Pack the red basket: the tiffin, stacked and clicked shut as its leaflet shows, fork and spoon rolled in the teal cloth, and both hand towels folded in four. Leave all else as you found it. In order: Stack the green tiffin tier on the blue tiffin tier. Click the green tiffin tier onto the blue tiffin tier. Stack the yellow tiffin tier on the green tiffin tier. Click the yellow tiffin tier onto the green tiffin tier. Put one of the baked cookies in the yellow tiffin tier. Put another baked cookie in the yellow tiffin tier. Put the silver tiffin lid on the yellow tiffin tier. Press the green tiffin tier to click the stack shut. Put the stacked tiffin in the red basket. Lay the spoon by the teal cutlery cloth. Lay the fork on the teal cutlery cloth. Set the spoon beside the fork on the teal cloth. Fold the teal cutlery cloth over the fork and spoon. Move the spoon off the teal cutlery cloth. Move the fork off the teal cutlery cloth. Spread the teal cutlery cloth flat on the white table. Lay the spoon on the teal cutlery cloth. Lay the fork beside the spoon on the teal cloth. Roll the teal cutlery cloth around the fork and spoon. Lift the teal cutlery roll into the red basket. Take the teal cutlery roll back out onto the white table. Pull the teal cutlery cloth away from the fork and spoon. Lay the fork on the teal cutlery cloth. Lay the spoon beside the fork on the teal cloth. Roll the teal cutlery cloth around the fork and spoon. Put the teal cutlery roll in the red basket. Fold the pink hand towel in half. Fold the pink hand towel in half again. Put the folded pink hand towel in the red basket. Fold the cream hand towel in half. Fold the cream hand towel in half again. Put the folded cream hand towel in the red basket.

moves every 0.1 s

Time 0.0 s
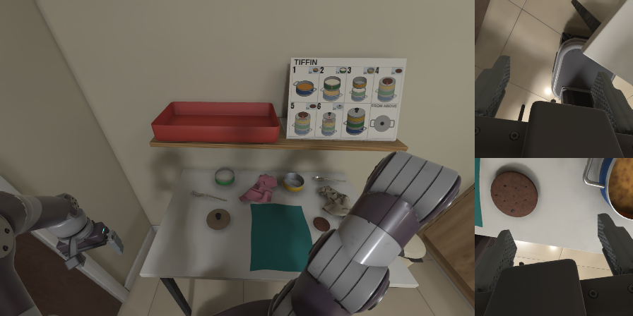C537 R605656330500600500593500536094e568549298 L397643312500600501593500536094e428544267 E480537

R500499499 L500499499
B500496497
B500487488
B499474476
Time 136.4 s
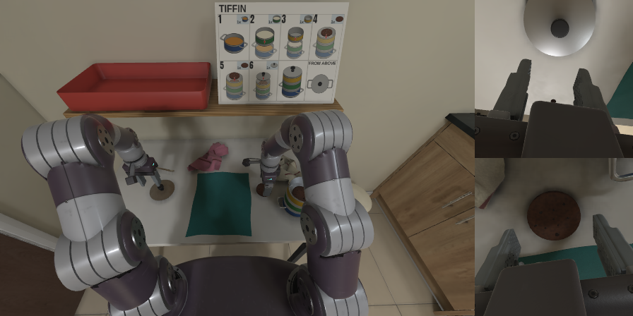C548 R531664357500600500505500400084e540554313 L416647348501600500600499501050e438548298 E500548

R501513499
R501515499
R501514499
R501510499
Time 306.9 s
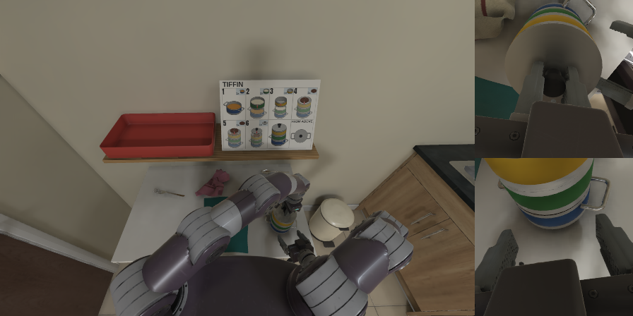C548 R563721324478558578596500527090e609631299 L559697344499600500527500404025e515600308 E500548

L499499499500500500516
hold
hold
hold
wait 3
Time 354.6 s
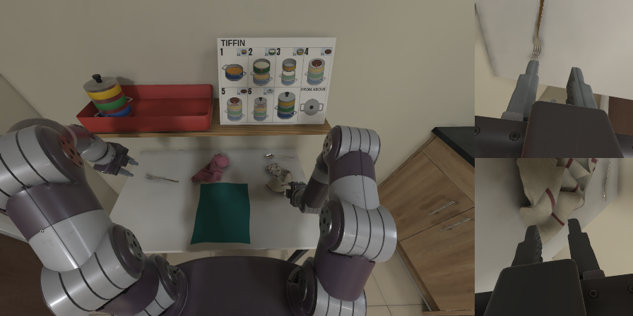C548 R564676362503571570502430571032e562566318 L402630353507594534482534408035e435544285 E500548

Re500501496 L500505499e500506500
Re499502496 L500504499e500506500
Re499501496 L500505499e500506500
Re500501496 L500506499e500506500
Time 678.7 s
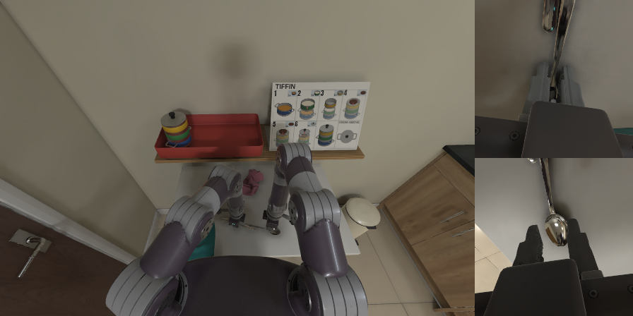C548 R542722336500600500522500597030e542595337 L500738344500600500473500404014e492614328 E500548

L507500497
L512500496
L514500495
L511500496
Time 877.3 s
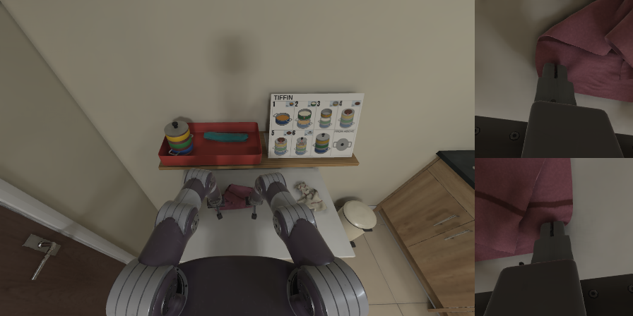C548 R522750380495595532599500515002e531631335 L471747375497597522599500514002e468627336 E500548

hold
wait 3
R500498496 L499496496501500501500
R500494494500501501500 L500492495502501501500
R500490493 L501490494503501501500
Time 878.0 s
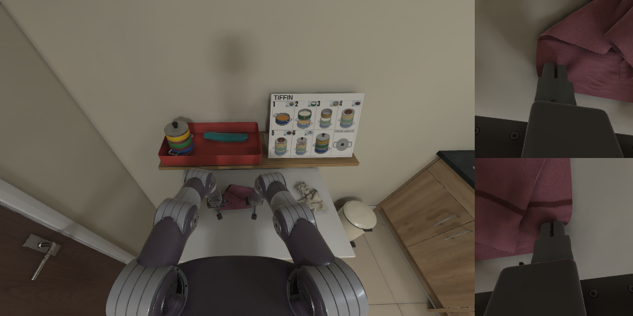C548 R522749379495595532599500515002e531630335 L471746374497597523599500513002e469626334 E500548

R501485490501501502500 L500487490504501502500
R501478487501502503500 L500482485506502503500
R500471484500503503500 L500476482506502503500
R500467483500502503500 L500473480505502502500
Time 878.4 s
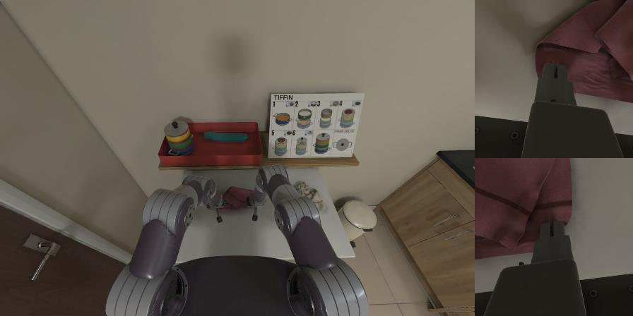C548 R522741374493594533599503512002e531620336 L472739370494595531599503511002e469621323 E500548

R500466483501501502500 L500470480503502500500
R500465483501501501500 L500468481502501499500
R500464483501501501500 L500466481501501498500
R501464484 L500465482500501498500
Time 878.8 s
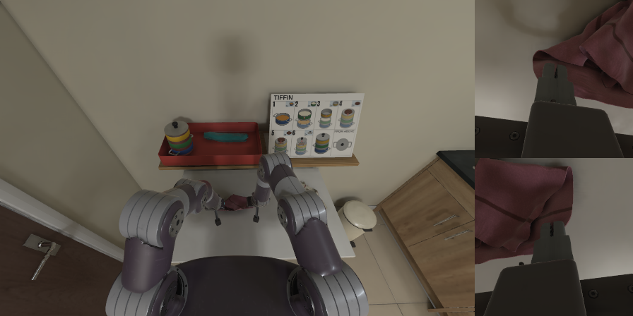C548 R522728368491593535599505511002e531604335 L472727364495593536600501510002e468610312 E500548

R501464483 L500465482500501498500
R501464483500501500500 L500465482500501498500
R501465483 L500466481499502498500
R501466482498501500500 L500467481497502498500
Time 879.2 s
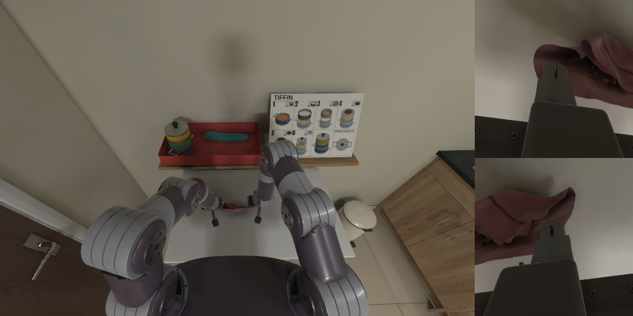C548 R523711361491593536599506510002e531589332 L472710357499593537600498508002e466595304 E500548

R501466481496501500500 L500467481495502498500
R501465482495501500500 L501467481494501498500
R501466482496501500500 L501467481494501498500
R501466481496501500500 L501466481495502498500
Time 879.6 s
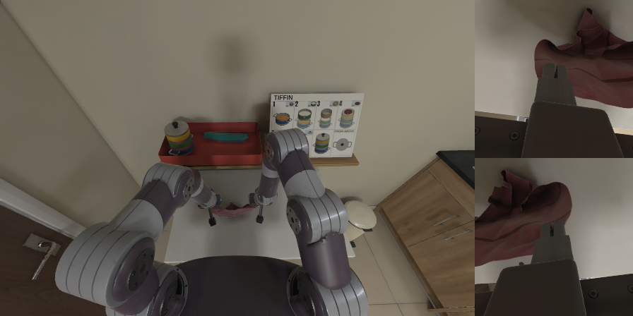C548 R524697353491595531599507508002e531574326 L473696351503595532600495506002e465579303 E500548

R502465481495502499500 L500466482495502498500
R502465481495502499500 L500466482494502499500
R501466483495501499500 L500467483493501500500
R501471487495501499500 L501472485494501501500
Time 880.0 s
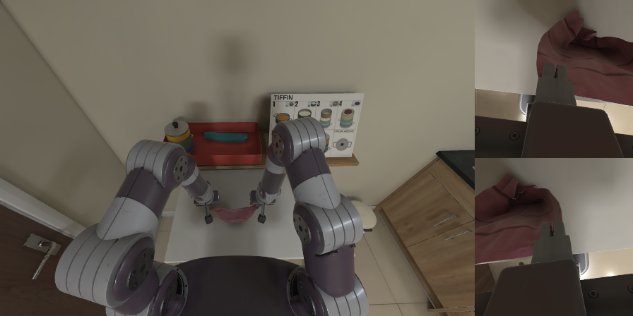C548 R524683346493596525600506505002e533560316 L473681345506596526600493504002e465562304 E500548

R501476489495501499500 L501478488494501501500
R500479490495501499500 L501481489495501501500
R500481491496501499500 L501482490495501500500
R500484492497501499500 L501485491496501500500
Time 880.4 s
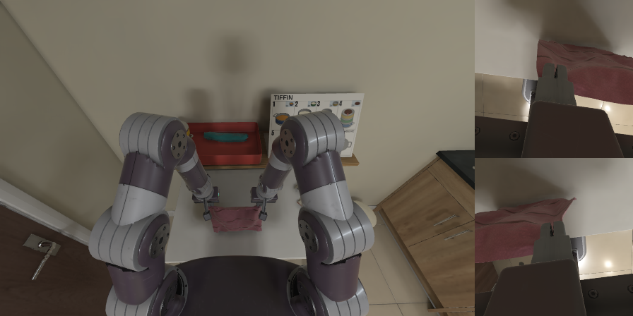C548 R525674341494598519600505504002e535552309 L474672341505598520600494503002e466550307 E500548

R500486493497500499500e502491488 L500489491496501501500e500489496
R499487494497500499500e503494484 L499488493497501501500e496492489
R500487492497501499500e503494484 L499488491496500501500e497496482
R500484493498501499500 L498483491495500502500e497492479
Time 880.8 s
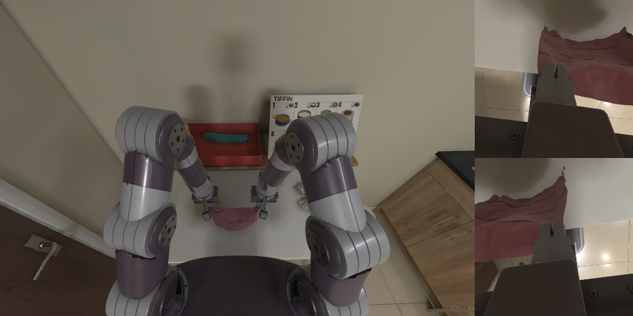C548 R524671339495599515600504503002e536549304 L474670339506598518600493502002e466549306 E500548

R501484493497501499500 L495477491495500504500e496487478
R500484493497501500500 L494477493496500505500
R500490494 L498488494
hold
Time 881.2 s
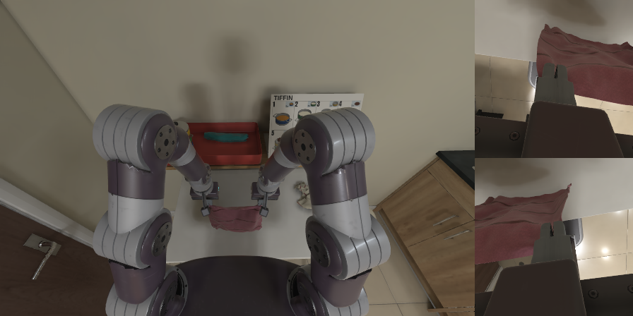C548 R525663337496599512600504502002e537544299 L474662336503599512600497502002e465543299 E500548

L500500499
hold
hold
hold
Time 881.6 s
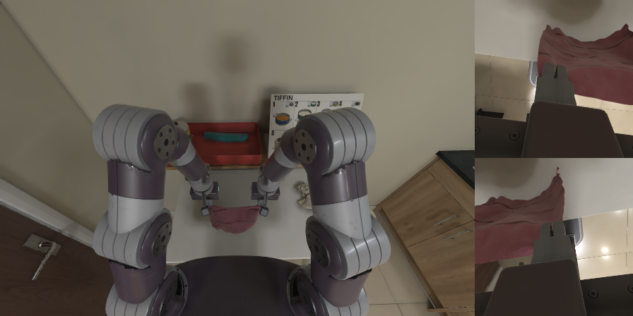C548 R525663336496599511600504502002e537544299 L474662336503599512600497502002e465543299 E500548

hold
hold
hold
hold
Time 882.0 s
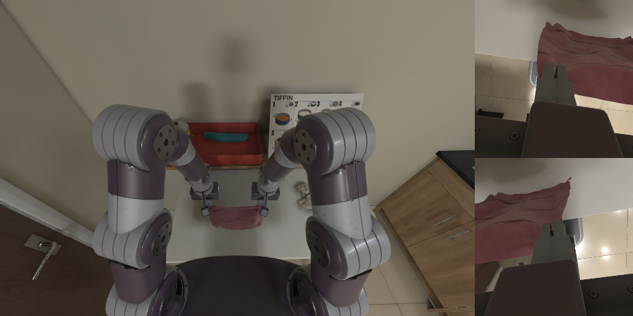C548 R525663336496599512600504502002e537544299 L474662336503599512600497502002e465543299 E500548

hold
hold
hold
hold
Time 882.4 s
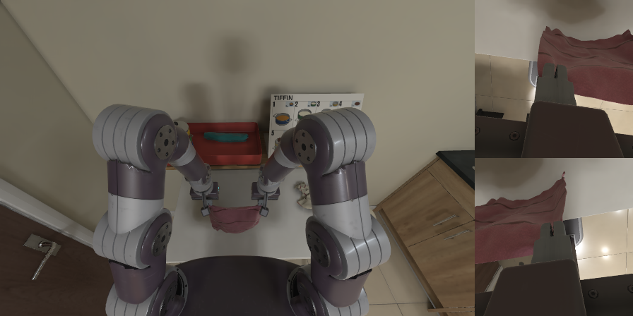C548 R525663336496599512600504502002e537544299 L474662336503599512600497502002e465543299 E500548

hold
hold
hold
hold
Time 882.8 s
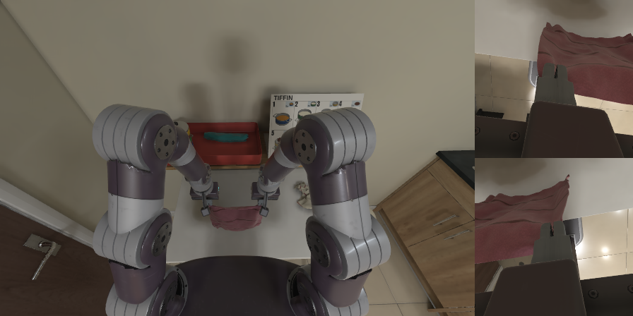C548 R525663336496599512600504502002e537544299 L474662336503599512600497502002e465543299 E500548

hold
hold
hold
hold
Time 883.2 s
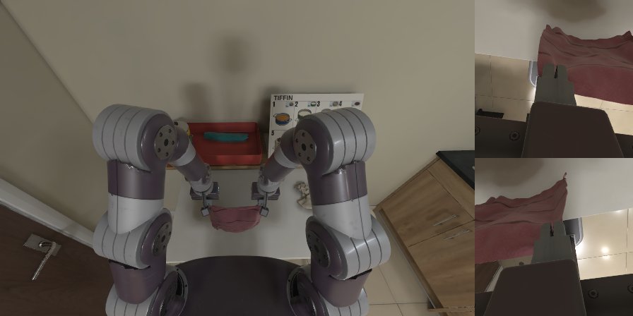C548 R525663336496599512600504502002e537544299 L474662336503599512600497502002e465543299 E500548

hold
hold
hold
hold
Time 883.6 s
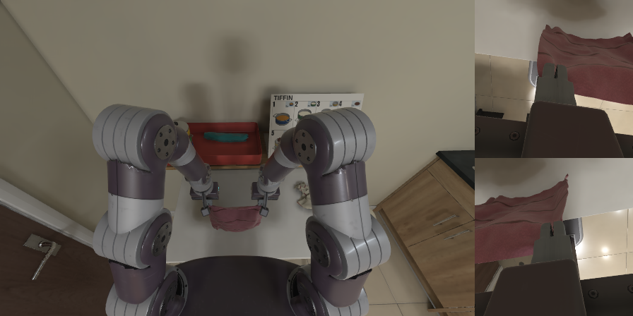C548 R525663336496599512600504502002e537544299 L474662336503599512600497502002e465543299 E500548

hold
hold
hold
hold
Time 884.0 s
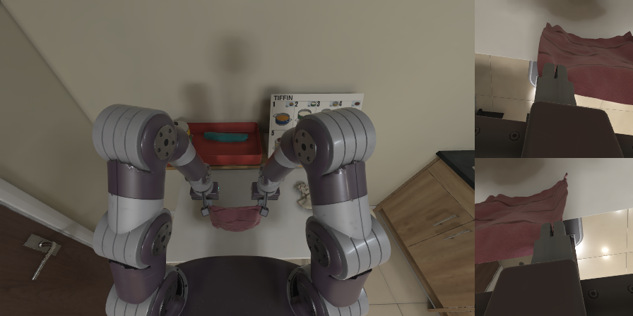C548 R525663336496599512600504502002e537544299 L474662336503599512600497502002e465543299 E500548

hold
hold
hold
hold
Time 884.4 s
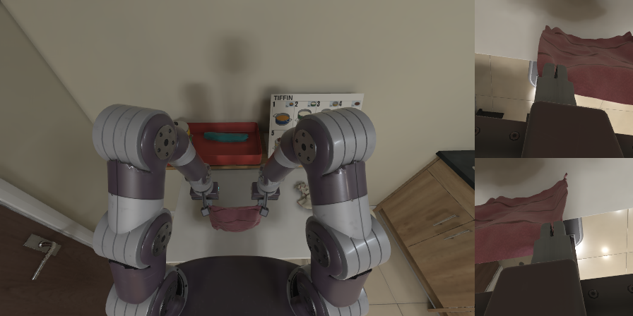C548 R525663336496599512600504502002e537544299 L474662336503599512600497502002e465543299 E500548

hold
R500501495499500499500 L500500494499501500500
R500502490497500499500 L501502489497501500500
R500505484496500499500 L501505483496500501500
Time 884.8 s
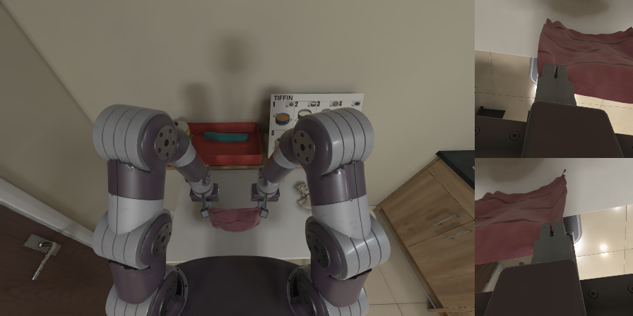C548 R525664334497600509600503502002e537544299 L474663333503600509600497501002e465543299 E500548

R501507481495500498500 L501508480495500501500
R501510480494500498500 L501510479494500501500
R500512481494500498500 L500512480494500501500
R500514483494500498500 L500514482494500502500
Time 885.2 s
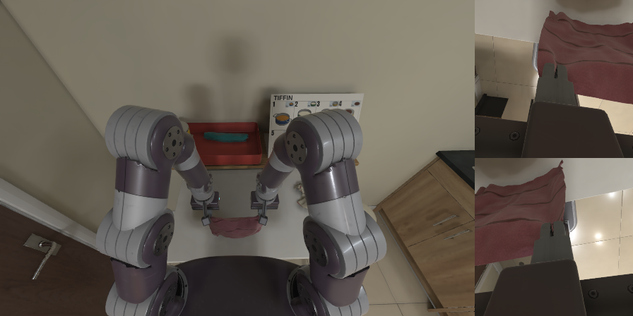C548 R525668328500600502600500502002e534546301 L474667327501600502600499501002e467545302 E500548

R500515484495500498500 L500515484495500502500
R500513487496500499500 L500514487495500501500
R500510491497500499500 L500510491
R500505495 L500505495498500500500e501504502
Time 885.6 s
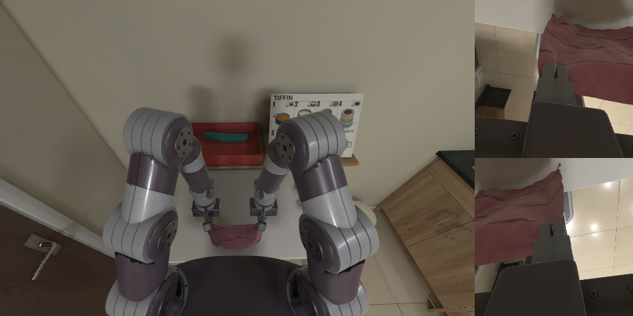C548 R525674322502600495600498502002e532550305 L474673321499600495600501502002e469549306 E500548

Le500502499
hold
hold
hold
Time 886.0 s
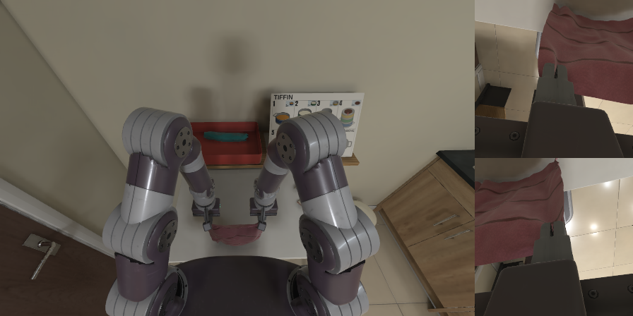C548 R525673322502600495600498502002e532550305 L474672321499600494600501502002e469549306 E500548

hold
hold
L501500500
hold
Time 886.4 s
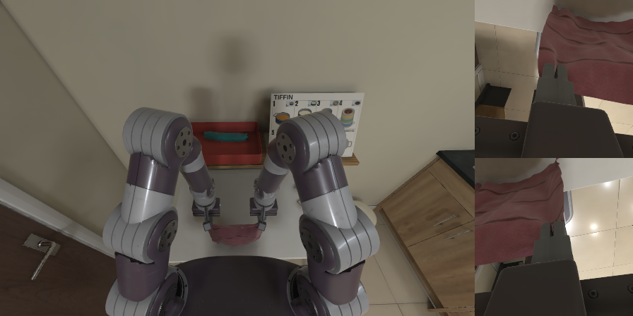C548 R525673322502600495600498502002e532550305 L474672321499600494600501502002e469549306 E500548

hold
hold
hold
hold
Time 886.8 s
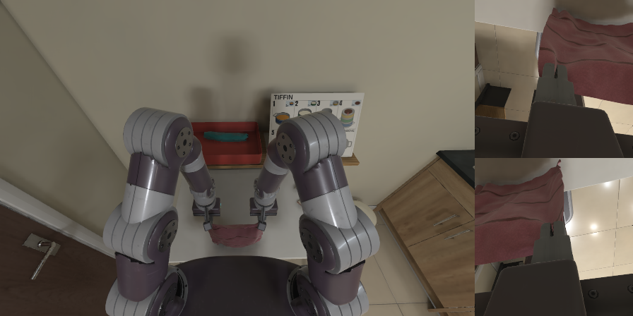C548 R525673322502600495600498502002e532550305 L475672321499600494600501502002e469549306 E500548

hold
hold
hold
hold
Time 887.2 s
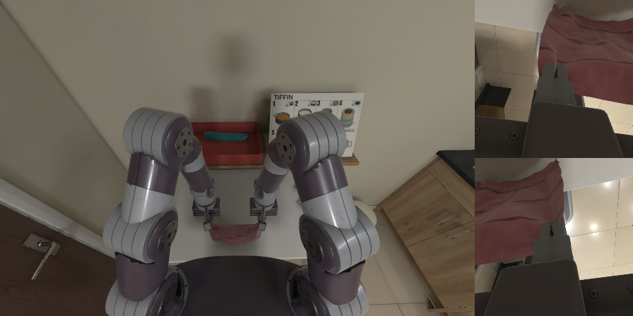C548 R525673322502600495600498502002e532550305 L475672321499600494600501502002e469549306 E500548

hold
hold
hold
hold
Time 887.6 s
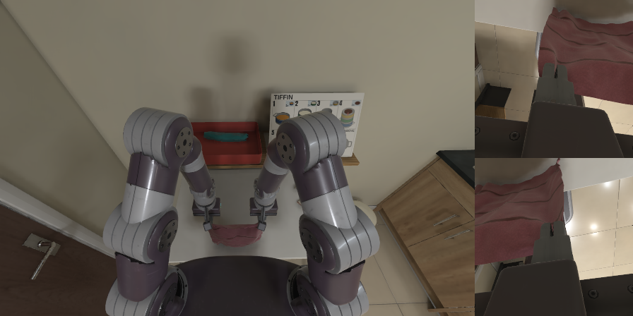C548 R525673322502600495600498502002e532550305 L475672321499600494600501502002e469549306 E500548

hold
hold
hold
hold
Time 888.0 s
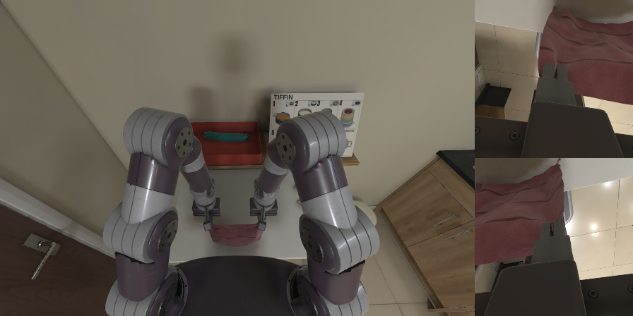C548 R525673322502600495600498502002e532550305 L475672321499600494600501502002e469549306 E500548

hold
hold
hold
hold
R500504502 L499503502501501500500
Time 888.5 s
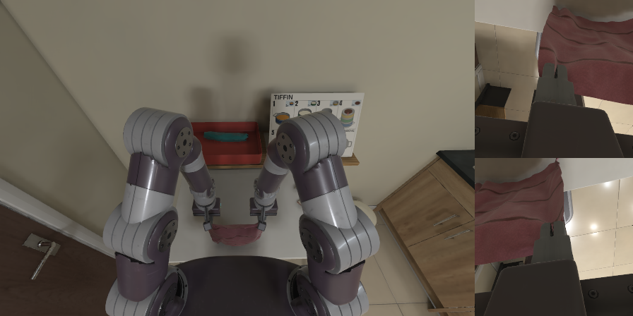C548 R525673322502600495600498502002e532550305 L475672321499600494600501502002e469549306 E500548

R500509505501501501500 L499508505502501500500
R500514510503501501500 L499513510503500500500
R500517514504500501500 L500517513504500500500
R500518517503500502500 L500518516504500500500
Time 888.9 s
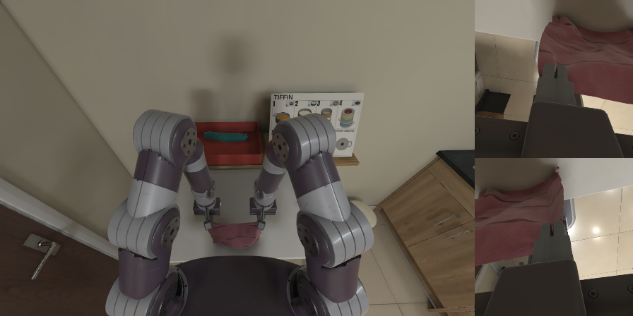C548 R525679326501600498600499501002e531554310 L474678326499600498600501501002e470553311 E500548

R500517518503500502500 L500517517504500499500
R500516518503500501500 L500516518503500499500
R500516518503500500500 L500516519503500499500
R500516518503500501500 L500516518503500499500
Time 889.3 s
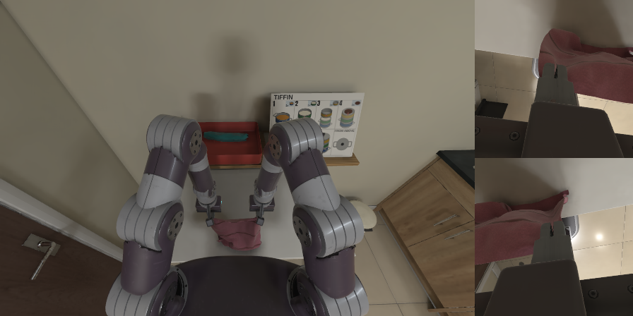C548 R525686334500600501600500502002e531561317 L474685333500600502600500501002e470560318 E500548

R500517518504500501500 L500517518503500499500
R500517518504501501500 L500517518503500499500
R500517517503501501500 L500517517504500500500
R500517517503500501500 L500517517504500500500
